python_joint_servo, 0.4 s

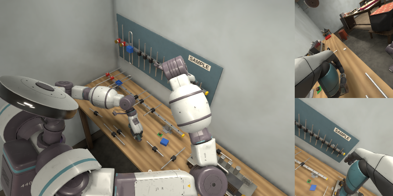R joints 107 40 -47 113 63 -111 55, 688 -157 505, 0 0 -100, 100 0 0, 119, tips 21 -14 152, 30 130 154, 6 130 155. L joints 75 46 -67 113 86 -63 -39, 560 42 55, 1 -2 -100, 10 100 -2, 6, tips 24 -39 133, 27 -74 135, 9 -56 78. Torso joints 470. Base. Camera 10 -599 1211, 51 52 -68, 74 -68 4
right.servo_j([1.872, 0.704, -0.815, 1.969, 1.102, -1.940, 0.954])
right.gripper.move(0.119)
right.move_thumb(0.021, -0.014, 0.152)
right.move_index(0.030, 0.130, 0.154)
right.move_middle(0.006, 0.130, 0.155)
left.servo_j([1.315, 0.799, -1.175, 1.978, 1.504, -1.096, -0.686])
left.gripper.move(0.006)
left.move_thumb(0.024, -0.039, 0.133)
left.move_index(0.027, -0.074, 0.135)
left.move_middle(0.009, -0.056, 0.078)
torso.move(0.470)
base.move(0.000, 0.000, 0.000)

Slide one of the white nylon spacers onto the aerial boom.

right.servo_j([1.872, 0.704, -0.816, 1.969, 1.101, -1.940, 0.954])
left.servo_j([1.258, 1.027, -1.099, 2.020, 1.539, -0.986, -0.599])
left.gripper.move(0.000)
left.move_thumb(0.025, -0.048, 0.129)
left.move_index(0.029, -0.065, 0.131)
